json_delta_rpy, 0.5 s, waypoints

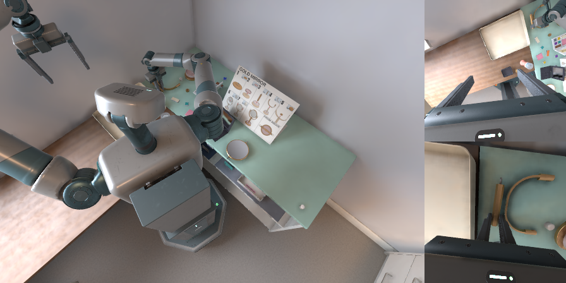R 718 -235 30, 0 0 -100, 20 -98 0, 20. L 508 127 545, 0 0 -100, 0 -100 0, 128. Base. Camera -281 -31 1110, 38 -24 -89, -53 -84 0

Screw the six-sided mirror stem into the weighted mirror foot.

{"right": {"position": {"x": -0.6, "y": 0.6, "z": 33.5}, "rotation": {"roll": -0.3, "pitch": 0.0, "yaw": -0.6}, "grip": 0.07}, "left": {"position": {"x": -0.4, "y": 0.3, "z": 0.0}, "rotation": {"roll": -0.1, "pitch": -0.1, "yaw": 0.0}}, "base": {"forward": 0.2, "left": -0.3, "turn_left": 0.0}}
